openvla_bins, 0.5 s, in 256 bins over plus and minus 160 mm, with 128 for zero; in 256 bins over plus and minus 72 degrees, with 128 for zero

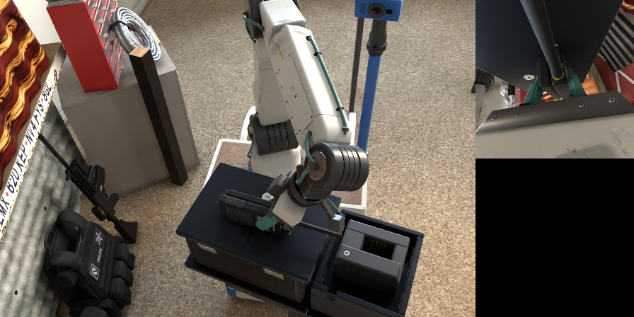R 60 113 896, -45 44 78, -41 67 -62, 42. Camera 1952, -11 -67 -73

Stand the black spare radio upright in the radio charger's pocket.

129 112 110 127 130 126 6
